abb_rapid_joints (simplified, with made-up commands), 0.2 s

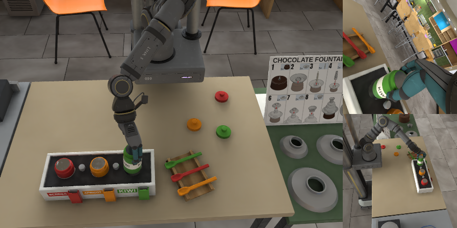R joints -26 43 -55 100 -95 -45 85, 563 -98 164, 4 -12 -99, 94 33 0, 51, tips 13 6 105, 17 70 106, 3 70 105. Torso joints 588. Base. Camera 1082 -38 962, -64 7 -77, 7 100 2
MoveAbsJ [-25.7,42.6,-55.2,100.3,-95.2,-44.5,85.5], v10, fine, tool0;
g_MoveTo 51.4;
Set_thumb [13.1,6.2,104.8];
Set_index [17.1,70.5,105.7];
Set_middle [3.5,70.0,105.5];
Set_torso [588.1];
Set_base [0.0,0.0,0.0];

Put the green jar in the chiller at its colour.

MoveAbsJ [-26.0,42.6,-54.9,101.2,-94.3,-43.5,83.8], v20, fine, tool0;
g_MoveTo 36.6;
Set_thumb [13.8,25.0,102.8];
Set_index [16.3,57.5,104.6];
Set_middle [3.4,62.7,104.1];
Set_base [0.1,0.2,0.0];
